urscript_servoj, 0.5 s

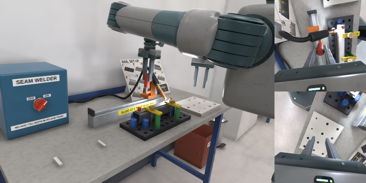R joints 81 74 -83 127 -93 90 125, 450 -397 158, 0 0 -100, 96 30 0, 44. L joints 98 1 -100 76 100 -83 -16, 624 -97 201, 0 1 -100, -100 0 0, 30. Torso joints 775. Base. Camera -98 726 444, 67 -69 -28, -71 -71 6
servoj([1.4145, 1.2992, -1.4555, 2.2194, -1.6286, 1.5642, 2.1878]) # right
rq_move(168) # right
servoj([1.7174, 0.0173, -1.7386, 1.3300, 1.7491, -1.4529, -0.2859]) # left
rq_move(196) # left
set_torso([0.775])
set_base([0.000, 0.000, 0.0000])

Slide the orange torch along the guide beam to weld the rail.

servoj([1.4147, 1.3001, -1.4552, 2.2186, -1.6278, 1.5640, 2.1862]) # right
servoj([1.7254, 0.0014, -1.7488, 1.3125, 1.7660, -1.4427, -0.2928]) # left
rq_move(254) # left
set_base([0.000, 0.000, 0.0003])
